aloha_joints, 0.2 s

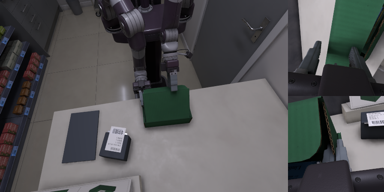R joints -24 43 65 79 25 -90 3, 511 -92 958, 99 -2 -11, -2 -100 0, 6. L joints -26 24 17 122 36 -28 -105, 488 53 1047, 67 -2 -74, -74 2 -67, 59. Torso joints 797. Base. Camera 839 -76 1605, -50 -1 -87, 12 99 -9
[-0.448, 0.420, 0.297, 2.133, 0.637, -0.485, -1.828, 0.63, -0.418, 0.743, 1.143, 1.378, 0.436, -1.577, 0.047, 0.06, 0.797, 0.000, 0.000, 0.000]

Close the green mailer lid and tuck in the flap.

[-0.434, 0.475, 0.316, 2.082, 0.596, -0.499, -1.796, 0.56, -0.419, 0.738, 1.141, 1.382, 0.439, -1.570, 0.047, 0.00, 0.797, 0.000, 0.000, 0.000]
